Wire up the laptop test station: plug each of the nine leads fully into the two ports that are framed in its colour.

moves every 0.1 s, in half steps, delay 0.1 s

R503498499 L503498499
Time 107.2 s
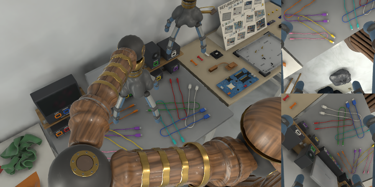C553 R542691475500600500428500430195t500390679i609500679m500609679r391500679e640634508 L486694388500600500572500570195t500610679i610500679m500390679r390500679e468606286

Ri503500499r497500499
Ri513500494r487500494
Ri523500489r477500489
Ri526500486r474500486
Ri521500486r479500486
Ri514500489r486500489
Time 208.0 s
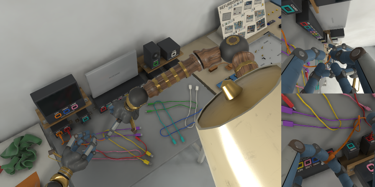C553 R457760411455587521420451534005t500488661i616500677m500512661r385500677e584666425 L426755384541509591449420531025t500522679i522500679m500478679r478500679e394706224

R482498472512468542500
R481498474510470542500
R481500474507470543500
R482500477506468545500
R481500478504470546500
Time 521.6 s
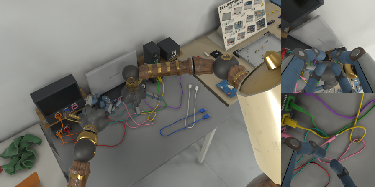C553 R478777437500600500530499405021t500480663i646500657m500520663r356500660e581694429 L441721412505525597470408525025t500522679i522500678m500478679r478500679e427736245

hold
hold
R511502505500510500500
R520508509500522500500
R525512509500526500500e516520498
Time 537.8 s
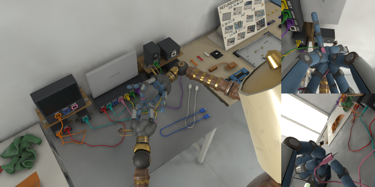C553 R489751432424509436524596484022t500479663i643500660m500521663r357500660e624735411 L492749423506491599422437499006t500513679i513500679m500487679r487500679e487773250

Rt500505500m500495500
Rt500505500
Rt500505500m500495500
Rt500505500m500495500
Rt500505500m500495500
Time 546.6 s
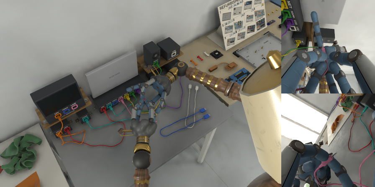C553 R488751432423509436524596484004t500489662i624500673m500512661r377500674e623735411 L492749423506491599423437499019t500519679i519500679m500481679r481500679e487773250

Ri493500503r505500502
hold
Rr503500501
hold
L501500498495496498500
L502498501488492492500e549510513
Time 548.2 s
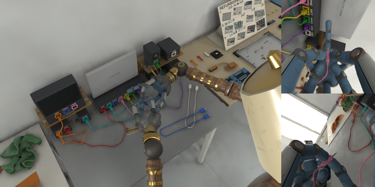C553 R489751432423509436524596484004t500489662i616500676m500512661r384500677e623735411 L492750426488520597413451499025t500522679i522500679m500478679r478500679e503775261

hold
hold
L503498499499496497500
L504498500500492496500t500497500i497500500m500503500r503500500
L505498498500494496500t500494500i494500500m500506500r505500500
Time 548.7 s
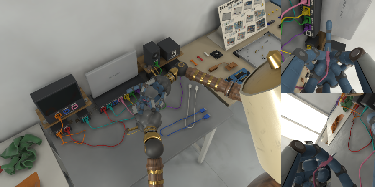C553 R488751432423509436524596484004t500489662i616500676m500512661r384500677e623735411 L492749426487520597412452498025t500522679i522500679m500478679r478500679e504775261

Lr506500500
L499500497500498500500t500494500i494500500m500506500r506500500
Lt500495499i494500499m500506499r506500499
L499498497t500496498i494500497m500506497r505500497
Lt500491495i487500492m500514492r514500492
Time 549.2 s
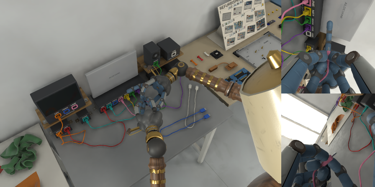C553 R488751432423509436524596484004t500489662i616500676m500512661r384500677e623735411 L493750426484520597412453496009t500513679i514500679m500485680r485500679e505776262

Lt500486492i480500487m499522486r521500487
Lt500483490i476500484m499526483r526499483
Lt500487492i480500487m499522486r522499486
Lt500491495i484500491m499518490r517499490
L501498498e494500504
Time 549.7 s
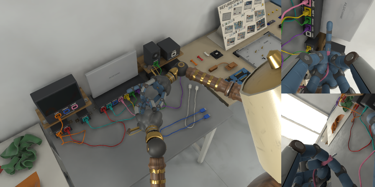C553 R488751432423509436524596484004t500489662i616500676m500512661r384500677e623735411 L492750426484520597412453495003t500510677i510499677m501487678r488501678e505776262

L503498499
Lm499518489
L503496499
Li485500491r517499490
Rt500507494m499489492 Lt500490494
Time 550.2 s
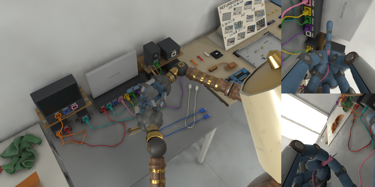C553 R489751432423509436524596484004t500489662i616500676m500512661r384500677e623735411 L493749427484520597412453495004t500510677i510500677m501487678r487501678e504775262

Rt500503498m500496497 Lt500489493i482500489m499520487r519499488
Rt500499500m501500500 Lt500487492i481500487m499522486r521499486
Rt500499500m500501500 Li480500487r522499486
Rt500498500m500502500 Lm499523485
Rt500498500m500502500 Lt500489493i483500489m499519488r519499488
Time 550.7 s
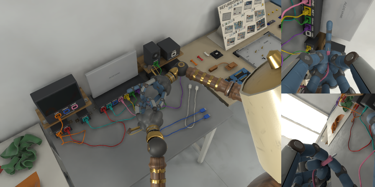C553 R489751432423509436524596484007t500487662i616500676m500513662r384500677e623735411 L493749427484520597412453495003t500510677i510500677m501488678r488501678e504775262

Rt500494500i505500498m500506500r495500497 Lt500492495i486500492m499516491r515499491
Rt500493500i517500491m500506500r484500491 Lm499516490
Rt500495501i520500488m500505501r483500490 Lt500491495i486500491r516499490
Ri519500488r479500487 Li485500491m499517490
Ri514500490r485500489 Lt500490494m499517489
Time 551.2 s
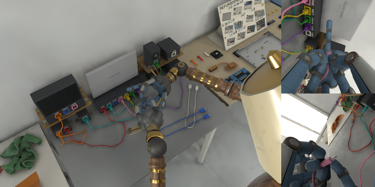C553 R488751432423509436524596484021t500479663i636500666m500520662r366500666e623735411 L493749427484520597412453496003t500510677i510500677m501488678r488502678e504775262

Ri509500493r490500492 Li484500490m499518489r517498489
Ri504500496r495500496
Ri503500498r497500497
Ri504500496 Lr518499489
Ri504500496 Lt500489494i483500490
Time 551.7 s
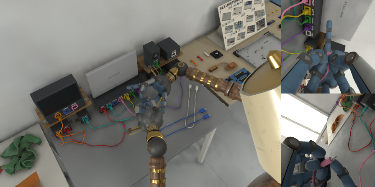C553 R488751432423509436524596484022t500479663i644500659m500520662r357500660e623735411 L493749427484520597412453496003t500510677i510500677m501488678r488501678e504775262

Ri502500498r495500496 Li483500489m499519488
R501498498r495500496 Lt500489493r519498488
R509498504
R519496511 L498500495r518499489
R530496516 L485500489499502506500e481500494
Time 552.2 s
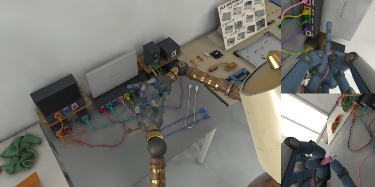C553 R490751433423509436524596484022t500479663i646500657m500520662r355500658e624735411 L493749427484520597412453496003t500510677i510500677m501488678r488501678e504775262

R538496517503504497500 L470498484498504514500t500488493i482500488m499521487r520499487e464498488
R549498513509512491500 L461498480497506525500i481500488r521499487e446494484
R559500509516520483500t500497500m500503500 L451496478496506533500e434490481
R561500506520528476500t500495500m500505500 L443496476495508541500e426486480
R558500502519534471500 L436496476493510545500i482500489r520499488e416480477
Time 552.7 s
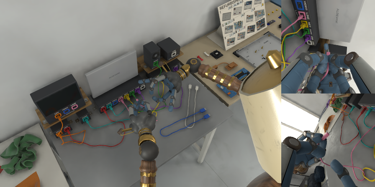C553 R503752438418522447532594489025t500477663i646500657m500522662r354500658e638734408 L483749423484520597424435501003t500510677i510500677m501488678r488501678e491774258

R556502501518534471500 L430498475493508545500t500489493m499520488r519499488e410474477
R557502499516534470500 L427498476493506545500i483500489m499519488e407468478
R556504497515534467500 L428498479490504546500t500490494i484500490r518499489e412464482
R558504498513534466500 L432496480486502546500m499518489e420464488
R559506496508534467500 L433496479484500545500r517499489e427462491
